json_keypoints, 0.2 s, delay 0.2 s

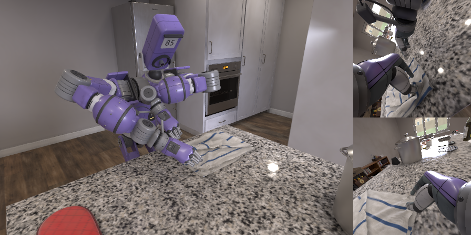R 544 -121 64, -4 74 -68, 100 6 1, 13, tips 15 27 124, 15 67 125, 7 44 74, -10 40 66. L 395 -112 71, 3 35 -93, -100 10 0, 14, tips 15 -26 124, 15 -67 125, 7 -44 74, -10 -40 66. Camera 1047 -598 476, -74 57 -34, 62 79 -2
{"right": {"points": [548.7, -209.3, 144.8, 527.0, -122.1, 63.5, 560.3, -120.0, 63.8], "thumb": [15.0, 26.9, 124.1], "index": [15.1, 66.7, 125.3], "middle": [6.5, 43.7, 74.3], "ring": [-10.1, 40.0, 66.2]}, "left": {"points": [390.8, -154.8, 183.0, 378.2, -110.7, 70.8, 411.8, -114.1, 70.8], "thumb": [15.2, -26.5, 124.4], "index": [15.1, -66.6, 125.1], "middle": [6.6, -43.8, 74.3], "ring": [-10.0, -40.3, 66.3]}}

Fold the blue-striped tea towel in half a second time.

{"right": {"points": [548.2, -209.0, 146.0, 526.6, -122.1, 64.3, 560.5, -119.9, 64.7], "thumb": [14.7, 25.9, 124.8], "index": [15.4, 66.9, 125.1], "middle": [6.5, 43.8, 74.5], "ring": [-10.1, 40.0, 66.3]}, "left": {"points": [390.9, -153.0, 186.8, 378.0, -110.7, 74.0, 411.7, -114.1, 73.9], "thumb": [15.0, -25.9, 123.9], "index": [14.4, -67.1, 124.9], "middle": [6.6, -43.1, 74.3], "ring": [-10.1, -40.7, 65.9]}}
